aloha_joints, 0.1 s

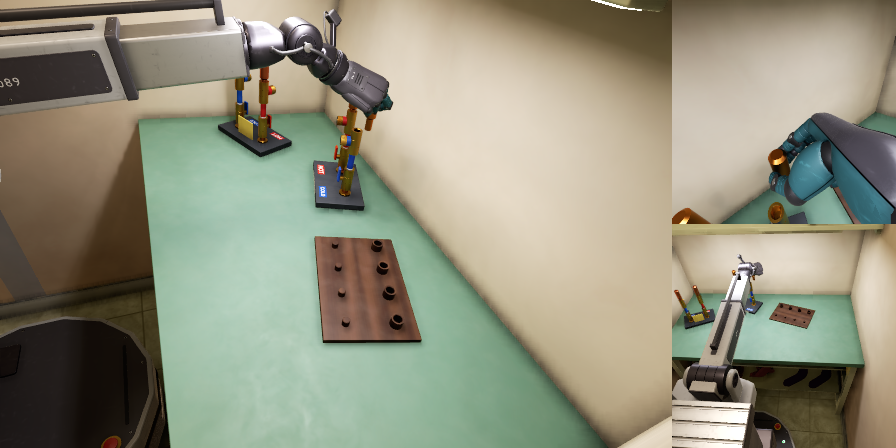R joints 2 98 156 -4 -40 67, 873 -4 296, 57 48 -67, 64 -76 0, 19, tips 15 29 122, 23 62 123, 6 63 123, -8 29 65, -16 31 57. Torso joints 634. Base. Camera 422 -683 605, 40 66 -64, 90 -41 15
[0.035, 1.704, 0.156, -0.073, -0.698, 1.163, 0.20, 0.015, 0.029, 0.122, 0.023, 0.062, 0.123, 0.006, 0.063, 0.123, -0.008, 0.029, 0.065, -0.016, 0.031, 0.057, 0.634, 0.000, 0.000, 0.000]

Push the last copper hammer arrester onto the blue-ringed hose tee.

[0.015, 1.700, 0.152, -0.100, -0.696, 1.195, 0.04, 0.017, 0.046, 0.116, 0.022, 0.054, 0.121, 0.006, 0.055, 0.120, -0.008, 0.029, 0.064, -0.016, 0.031, 0.058, 0.634, 0.000, 0.000, 0.000]
